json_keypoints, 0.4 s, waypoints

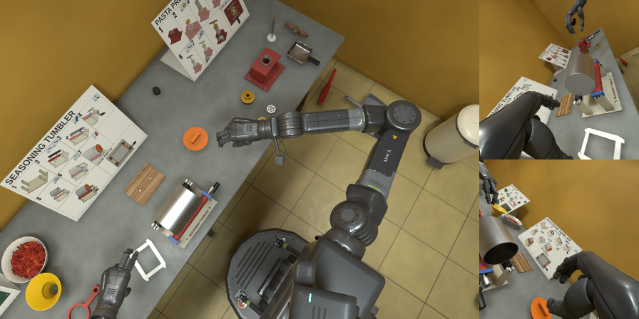R 449 -258 241, 38 26 -89, 73 50 46, 33, tips 15 23 125, 23 70 125, 6 70 126, -10 40 66, -22 39 60. L 464 240 185, 20 -23 -95, -44 85 -30, 96, tips 15 12 123, 23 -103 125, 6 -106 125, -10 -40 66, -21 -39 60. Base. Camera 213 5 1225, 17 -23 -96, -82 -58 -1
{"right": {"points": [402.9, -288.5, 347.6, 429.7, -270.8, 229.1, 468.3, -244.5, 253.4], "thumb": [15.0, 22.7, 124.7], "index": [23.4, 70.3, 125.3], "middle": [6.0, 70.4, 125.7], "ring": [-9.9, 40.2, 65.8], "little": [-21.5, 38.7, 59.5]}, "left": {"points": [439.9, 267.7, 299.1, 438.5, 288.8, 167.5, 489.1, 190.4, 202.3], "thumb": [14.8, 12.0, 123.0], "index": [23.2, -102.8, 125.3], "middle": [6.1, -106.3, 125.4], "ring": [-9.9, -40.2, 66.4], "little": [-21.0, -39.4, 60.0]}, "base": [0.0, 0.0, 0.000]}

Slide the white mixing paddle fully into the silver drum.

{"right": {"points": [403.2, -288.6, 347.4, 430.1, -270.8, 228.9, 468.6, -244.6, 253.2], "thumb": [15.1, 22.9, 123.8], "index": [23.4, 69.7, 125.3], "middle": [6.0, 70.3, 125.8], "ring": [-9.9, 40.5, 65.5], "little": [-21.0, 38.8, 58.9]}, "left": {"points": [468.3, 237.3, 248.9, 475.4, 281.3, 123.3, 474.9, 166.0, 136.5], "thumb": [14.9, 12.2, 123.3], "index": [23.6, -106.1, 124.0], "middle": [6.3, -106.0, 125.9], "ring": [-9.9, -40.2, 66.6], "little": [-20.7, -39.5, 60.1]}}
